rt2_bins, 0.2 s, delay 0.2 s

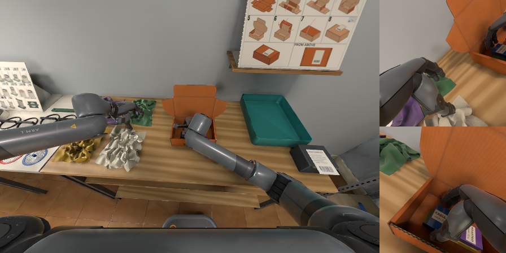R 551 20 847, 0 24 -97, 100 -3 -1, 71, tips 17 3 124, 28 90 125, 6 90 125, -16 90 121. L 534 259 955, 9 -2 -100, -95 28 -9, 70, tips 16 -4 124, 27 -90 125, 6 -90 125, -16 -91 121. Base. Head 0 50. Camera 127 0 1398, 64 0 -77, 0 -100 0

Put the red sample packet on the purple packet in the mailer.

0 128 128 150 128 128 128 77 128 132 128 128 125 128 128 127 128 128 128 128 128 128 128 128 128 128 70 128 128 128 128 128 128 128 128 128 128 128 128 128 128 128 128 128
